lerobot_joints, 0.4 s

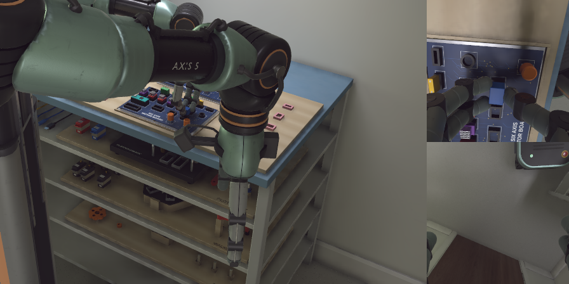R joints -24 88 132 72 -74 -46, 328 -369 1069, 0 0 -100, 0 100 0, 126, tips 0 -75 146, 12 74 147, -12 74 147. L joints -31 16 114 12 -81 68, 247 304 839, 2 3 -100, -48 -88 -4, 10, tips 0 13 145, 12 -14 146, -12 -14 146. Torso joints 877. Base. Camera 266 -969 1584, 4 83 -55, 100 0 6
{"right_j1.pos": -24.4, "right_j2.pos": 87.6, "right_j3.pos": 132.0, "right_j4.pos": 71.5, "right_j5.pos": -73.6, "right_j6.pos": -45.9, "right_grip.pos": 100, "right_thumb_x.pos": 0.0, "right_thumb_y.pos": -74.9, "right_thumb_z.pos": 145.6, "right_index_x.pos": 11.5, "right_index_y.pos": 73.6, "right_index_z.pos": 146.7, "right_middle_x.pos": -11.5, "right_middle_y.pos": 73.6, "right_middle_z.pos": 146.7, "left_j1.pos": -31.4, "left_j2.pos": 15.7, "left_j3.pos": 113.8, "left_j4.pos": 11.6, "left_j5.pos": -80.7, "left_j6.pos": 68.0, "left_grip.pos": 8, "left_thumb_x.pos": 0.0, "left_thumb_y.pos": 13.1, "left_thumb_z.pos": 144.9, "left_index_x.pos": 11.5, "left_index_y.pos": -14.0, "left_index_z.pos": 146.1, "left_middle_x.pos": -11.5, "left_middle_y.pos": -14.3, "left_middle_z.pos": 146.2, "t1.pos": 877.2, "forward.pos": 0.0, "left.pos": 0.0, "turn_left.pos": 0.0}

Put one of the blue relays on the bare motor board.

{"right_j1.pos": -23.6, "right_j2.pos": 85.8, "right_j3.pos": 132.0, "right_j4.pos": 70.9, "right_j5.pos": -75.3, "right_j6.pos": -46.4, "right_grip.pos": 100, "right_thumb_x.pos": 0.0, "right_thumb_y.pos": -74.9, "right_thumb_z.pos": 145.6, "right_index_x.pos": 11.5, "right_index_y.pos": 73.6, "right_index_z.pos": 146.8, "right_middle_x.pos": -11.5, "right_middle_y.pos": 73.6, "right_middle_z.pos": 146.8, "left_j1.pos": -31.5, "left_j2.pos": 15.6, "left_j3.pos": 112.8, "left_j4.pos": 11.4, "left_j5.pos": -79.6, "left_j6.pos": 69.3, "left_grip.pos": 0, "left_thumb_x.pos": 0.0, "left_thumb_y.pos": 5.0, "left_thumb_z.pos": 141.8, "left_index_x.pos": 11.5, "left_index_y.pos": -7.5, "left_index_z.pos": 144.1, "left_middle_x.pos": -11.5, "left_middle_y.pos": -7.4, "left_middle_z.pos": 143.7, "t1.pos": 877.2, "forward.pos": 0.0, "left.pos": 0.1, "turn_left.pos": 0.0}
